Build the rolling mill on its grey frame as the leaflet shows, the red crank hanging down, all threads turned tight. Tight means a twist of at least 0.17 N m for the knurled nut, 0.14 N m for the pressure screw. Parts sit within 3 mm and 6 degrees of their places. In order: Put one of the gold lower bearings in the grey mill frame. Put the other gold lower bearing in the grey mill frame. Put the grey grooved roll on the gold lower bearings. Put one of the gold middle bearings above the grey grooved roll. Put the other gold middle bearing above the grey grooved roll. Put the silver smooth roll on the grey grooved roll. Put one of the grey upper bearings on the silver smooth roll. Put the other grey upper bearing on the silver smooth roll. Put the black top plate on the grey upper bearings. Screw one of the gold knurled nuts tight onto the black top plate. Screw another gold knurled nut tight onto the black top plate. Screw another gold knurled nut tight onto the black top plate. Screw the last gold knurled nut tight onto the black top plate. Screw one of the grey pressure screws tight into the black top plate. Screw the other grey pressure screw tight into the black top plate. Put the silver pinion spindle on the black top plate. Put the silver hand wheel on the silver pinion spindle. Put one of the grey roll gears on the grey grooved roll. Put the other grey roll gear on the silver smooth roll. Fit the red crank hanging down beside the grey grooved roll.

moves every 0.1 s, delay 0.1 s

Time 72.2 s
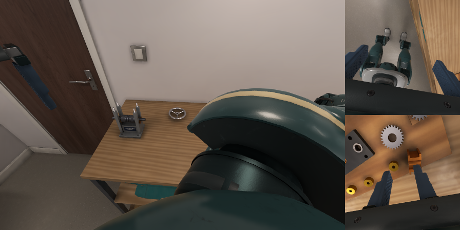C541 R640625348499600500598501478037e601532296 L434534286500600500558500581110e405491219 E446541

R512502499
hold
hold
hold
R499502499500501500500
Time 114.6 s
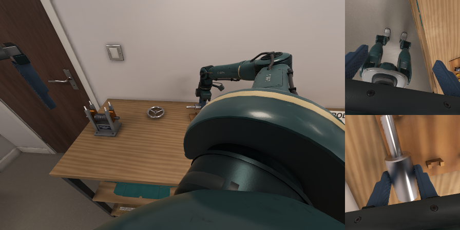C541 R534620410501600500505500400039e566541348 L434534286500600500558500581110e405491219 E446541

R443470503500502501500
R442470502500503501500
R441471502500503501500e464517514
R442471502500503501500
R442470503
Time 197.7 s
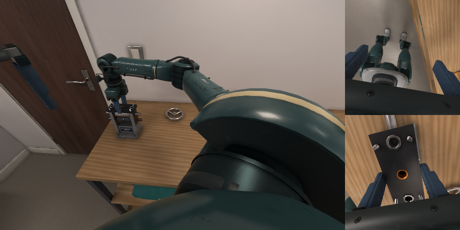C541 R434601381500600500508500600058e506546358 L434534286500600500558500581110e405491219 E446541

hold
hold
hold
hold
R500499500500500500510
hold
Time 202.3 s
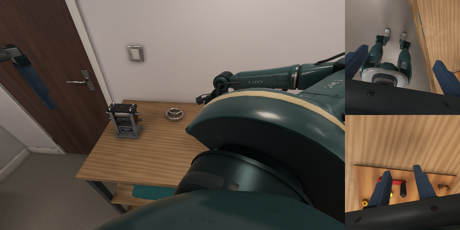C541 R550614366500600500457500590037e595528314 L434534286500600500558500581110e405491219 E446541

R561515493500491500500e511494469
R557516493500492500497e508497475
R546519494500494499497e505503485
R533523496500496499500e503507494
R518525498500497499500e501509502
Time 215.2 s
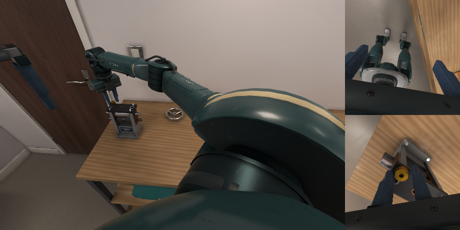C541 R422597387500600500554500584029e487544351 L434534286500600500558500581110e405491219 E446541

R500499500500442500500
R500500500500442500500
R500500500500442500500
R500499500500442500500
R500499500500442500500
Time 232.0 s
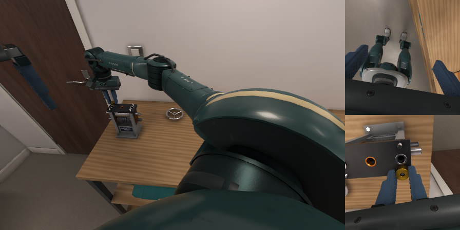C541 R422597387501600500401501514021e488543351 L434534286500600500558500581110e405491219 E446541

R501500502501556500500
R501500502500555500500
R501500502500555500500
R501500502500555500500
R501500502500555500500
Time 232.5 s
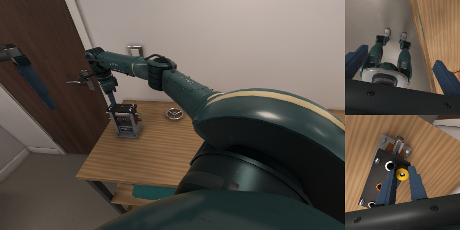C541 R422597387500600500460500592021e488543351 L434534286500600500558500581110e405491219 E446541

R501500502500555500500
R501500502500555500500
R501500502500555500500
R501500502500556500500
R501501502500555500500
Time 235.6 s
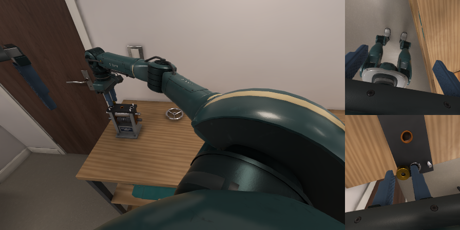C541 R422597387500600501493501400028e487545350 L434534286500600500558500581110e405491219 E446541

R501501501500449500500
R501500501501445500500
R500499500501444500500
R500500500500445499500
R500500501500445499500
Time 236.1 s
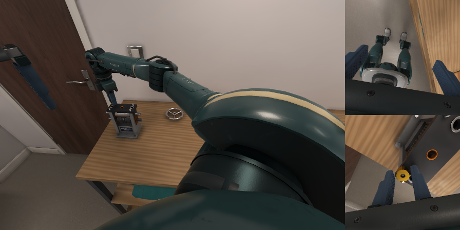C541 R422597387500600501580500441028e488544351 L434534286500600500558500581110e405491219 E446541

R500500500500444500500
R500500500500444500500
R500500500500445500500
R500500500500445500500
R500500500501444500500
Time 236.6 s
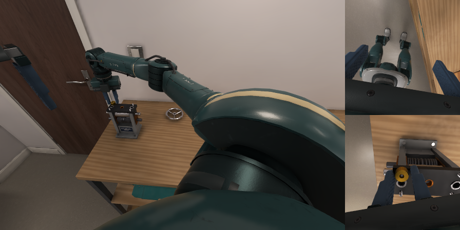C541 R422597387500600501592500540028e488544351 L434534286500600500558500581110e405491219 E446541

R500499500501445500500
R500499500500445499500
R500500500500444499500
R500501500500444500500
R500500500500444500500
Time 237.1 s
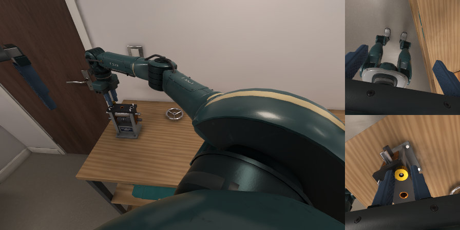C541 R422597387500600501511499599028e488543351 L434534286500600500558500581110e405491219 E446541

R500500500500445500500
R500500500500445500500
R500500500500445499500
R500500500500445499500
R500500500500444500500
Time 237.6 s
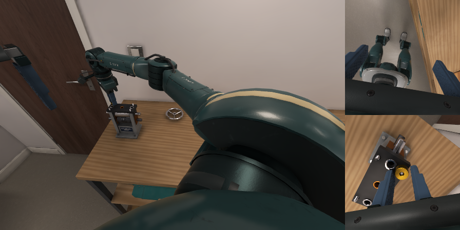C541 R422597387501600501420500560028e488543351 L434534286500600500558500581110e405491219 E446541

R500500500500444500500
R500500500500444500500
R500500500500445500500
R500500500500445500500
R500500500500459500500
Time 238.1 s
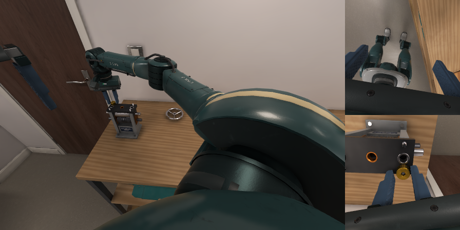C541 R422597387500600500408500461028e488543351 L434534286500600500558500581110e405491219 E446541

R500500500500481500500
hold
hold
R500500500500521500482
R500500500500541500500
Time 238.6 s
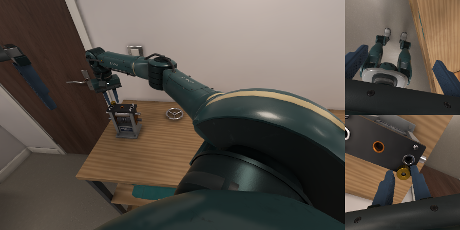C541 R422597387500600500410500457028e488543351 L434534286500600500558500581110e405491219 E446541

R500500500500548500500
R501500501500549500500
R501500501500549500500
R501500501500549500500
R501500501500549500500
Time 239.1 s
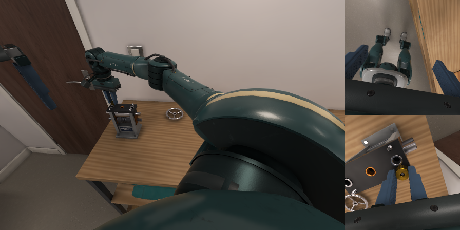C541 R422597387500600501411500545021e488543351 L434534286500600500558500581110e405491219 E446541

R501500501500549500500
R501500501500549500500
R501500501500549500500
R500500502500549500500
R500500502500549500500
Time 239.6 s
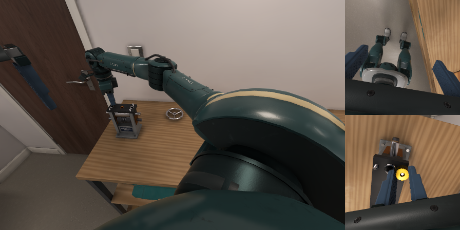C541 R422597387500600500481500598021e488543351 L434534286500600500558500581110e405491219 E446541

R500500502500549500500
R500500502500549500500
R500500502500549501500
R500500502500548501500
R500500502500540500500
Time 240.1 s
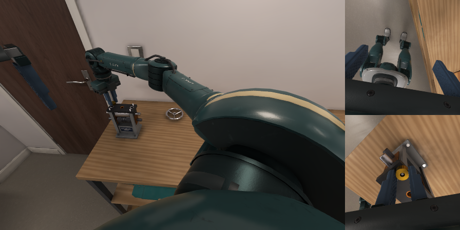C541 R422597387500600500566500575021e488544351 L434534286500600500558500581110e405491219 E446541

R501500502500530500500
R501500502501526500500
R501500502501526500500
R501500502500526500500
R501500502500525500500
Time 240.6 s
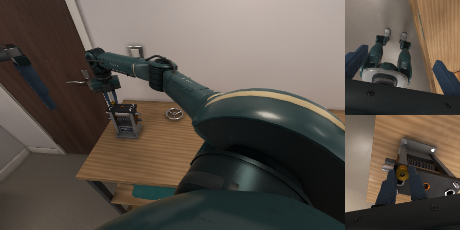C541 R422597387500600501595500532021e488544351 L434534286500600500558500581110e405491219 E446541

R501500502501525500500
R501500502501526500500
R501500502500526500500
R501500502500525500500
R501500502500525500500
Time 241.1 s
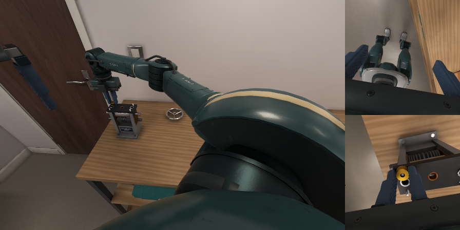C541 R422597387500600501599500485021e488544351 L434534286500600500558500581110e405491219 E446541

R501500501500525500500
R500500500500493500500
hold
hold
hold
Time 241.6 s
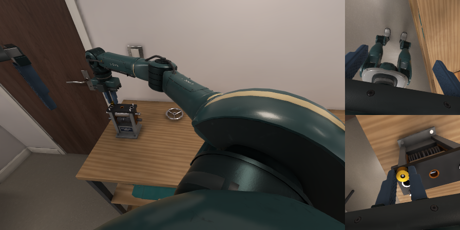C541 R422597387500600501598500481021e488544351 L434534286500600500558500581110e405491219 E446541

hold
R500500499500509500500
R500500499500519500500
R500500499500525500500
R500500500500526500500
R500500500500526500500
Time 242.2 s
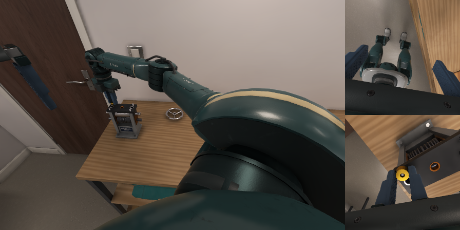C541 R422597387500600501587500452021e488544351 L434534286500600500558500581110e405491219 E446541

R500500500499524500500
R500500500500515501500
hold
R500500500500501500500
hold
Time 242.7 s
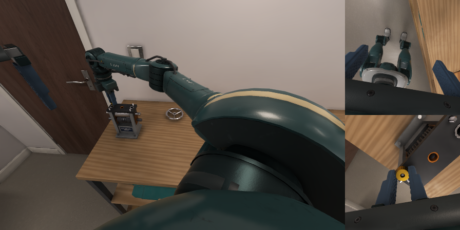C541 R422597387500600501574501433021e488544351 L434534286500600500558500581110e405491219 E446541

hold
R500500500500500500510
hold
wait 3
R500497500
R500494500
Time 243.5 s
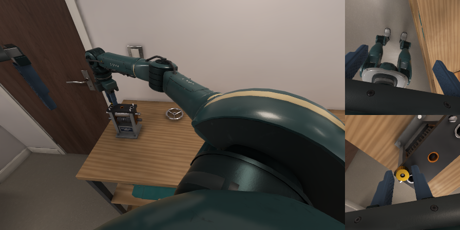C541 R422597387500600501574501433031e488544351 L434534286500600500558500581110e405491219 E446541

R500492500
R500491500
R500492500
R500493500
hold
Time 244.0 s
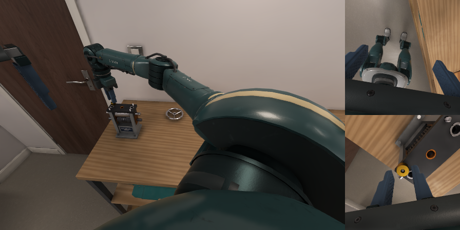C541 R422593387500600501574501433031e488542351 L434534286500600500558500581110e405491219 E446541

hold
hold
R506499498500499500500
R514497497500498500500
R527497495500496500500
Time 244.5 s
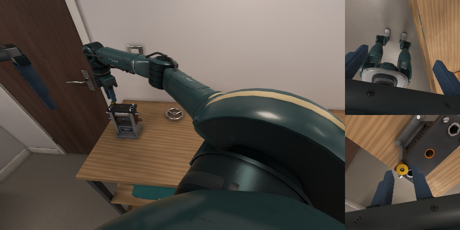C541 R424592387500600501575501434031e493542353 L434534286500600500558500581110e405491219 E446541

R540498492500494500500
R552499490499492500500
R560501488499491500500
R564504487500490499500
R564507487500490499500
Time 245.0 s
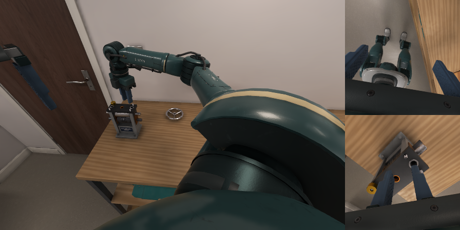C541 R449592382500600501583501444031e525544360 L434534286500600500558500581110e405491219 E446541

R563510488499490500500
R563512488499490500503
R563514488499491499500
R563514487499491499500
R563514488500491500500
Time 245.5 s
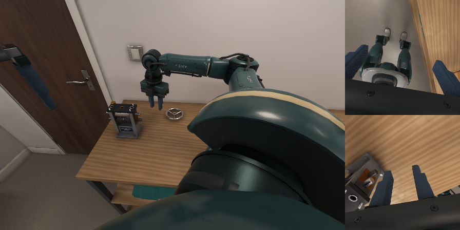C541 R484598375500600501592500460034e559542352 L434534286500600500558500581110e405491219 E446541

R562514488500491500500
R563514488499490499500
R562514488499490499500e544483460
R562514488500491500500e540485456
R562514488500491500500e534484455
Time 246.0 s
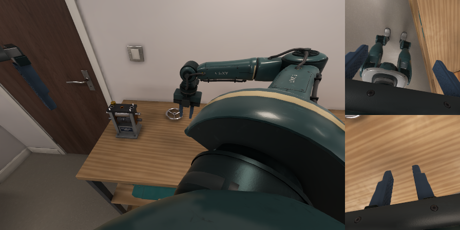C541 R518605368500600500597500477034e585532331 L434534286500600500558500581110e405491219 E446541

R563514488500491499500e528482455
R563514488500491499500e523485456
R563514488500490500500e518487458
R563515488500490500500e515490459
R563515488500490499500e511493464
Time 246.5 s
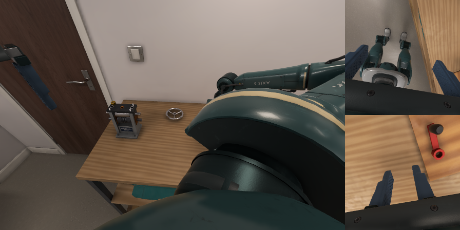C541 R552613361500600500600500494034e597525308 L434534286500600500558500581110e405491219 E446541

R562515488500490499500e508497469
R562516488500491500500e507501471
R561516488500491500500e504498478
R561516487500490499500e498486493
R562516488500490499500e495482504
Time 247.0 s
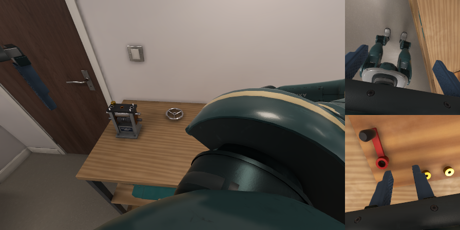C541 R586622355499600500599501512034e599522295 L434534286500600500558500581110e404491219 E446541

R563516489500490499500e498495505
R561515489500490499500e502508500
R556514489500491500500e505518495
R547512490500492500500e506524492
R534509493500494499500e504519494
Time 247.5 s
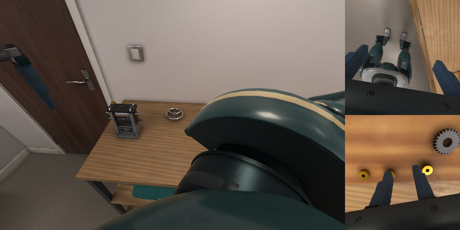C541 R618630348499600500596501528034e601527294 L434534286500600500558500581110e404491219 E446541

R522506495500497499500
R511502498
R503501500500499500500
hold
R499500500
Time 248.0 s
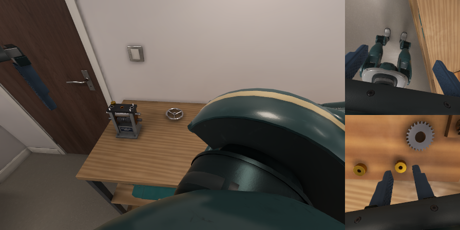C541 R627633347500600500594500533034e601531293 L434534286500600500558500581110e405491219 E446541

hold
hold
R500502500
R500504499
R500508499
R499510499500501499500
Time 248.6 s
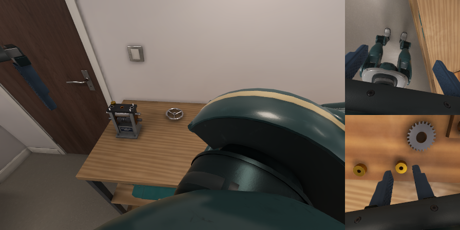C541 R626634346500600500594500533034e601532294 L434534286500600500558500581110e405491219 E446541

R499512499
R500511500
R500508500
R500505500
hold
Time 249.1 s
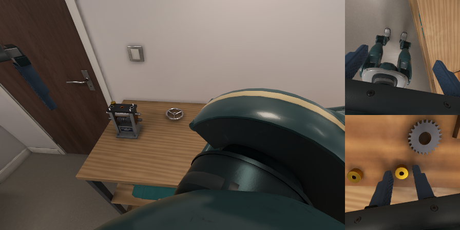C541 R626639346501600500595499532034e601535295 L434534286500600500558500581110e405491219 E446541

R500501500
R500500500500500500475
hold
hold
hold
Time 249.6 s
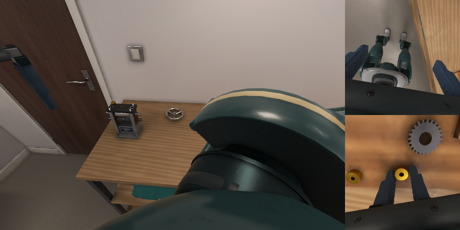C541 R626639346501600500595499532021e601535295 L434534286500600500558500581110e405491219 E446541

hold
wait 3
R498495500500499500500
R494488501500498500500
R484482502500494500500
R471479505500490501500
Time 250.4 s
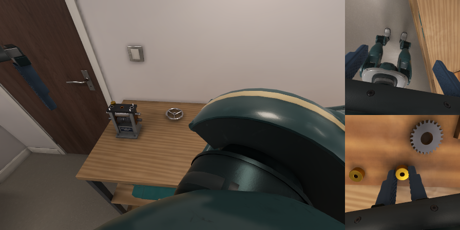C541 R624636346501600500594499535021e601530294 L434534286500600500558500581110e404491219 E446541

R456479508500485500500e493468507
R444481509500481500500e490466513
R436483509500478501500
R434484510500477501500
R434484510499477500500
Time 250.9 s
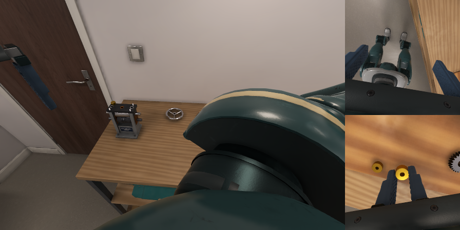C541 R597625350500600500577499564021e596514301 L434534286500600500558500581110e405491219 E446541

R435484510499478500500e490487518
R434484510500478501500e492494517
R435484509500478501500e492498519
R434484509500477501500e492503523
R434484510500477501500e492509526
